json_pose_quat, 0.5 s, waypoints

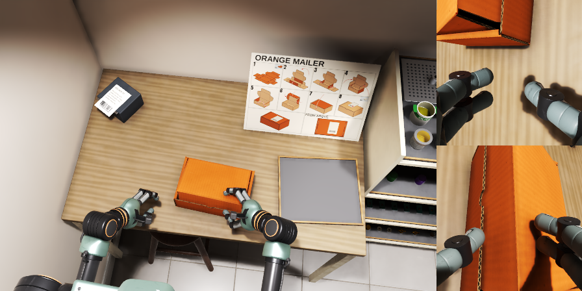R 470 -61 123, 41 66 -63, 85 -2 53, 45, tips 0 -31 145, 12 30 146, -12 33 147. L 426 177 117, 55 -33 -77, -81 1 -58, 28, tips 0 23 146, 12 -22 147, -12 -22 147. Base. Camera 78 -105 1398, 41 8 -91, 18 -98 0
{"right": {"position": [0.470, -0.061, 0.123], "rotation": [0.057, -0.575, -0.697, -0.424], "gripper": 0.045, "thumb": [0.000, -0.031, 0.145], "index": [0.012, 0.030, 0.146], "middle": [-0.012, 0.033, 0.147]}, "left": {"position": [0.426, 0.177, 0.117], "rotation": [0.102, -0.624, 0.704, -0.324], "gripper": 0.028, "thumb": [0.000, 0.023, 0.146], "index": [0.012, -0.022, 0.147], "middle": [-0.012, -0.022, 0.147]}, "base": [0.000, 0.000, 0.000]}

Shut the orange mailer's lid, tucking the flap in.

{"right": {"position": [0.458, -0.060, 0.094], "rotation": [0.155, -0.626, -0.682, -0.344], "gripper": 0.041, "thumb": [0.000, -0.031, 0.146], "index": [0.012, 0.031, 0.146], "middle": [-0.012, 0.024, 0.146]}, "left": {"position": [0.426, 0.178, 0.117], "rotation": [0.104, -0.624, 0.705, -0.321], "thumb": [0.000, 0.024, 0.146]}}
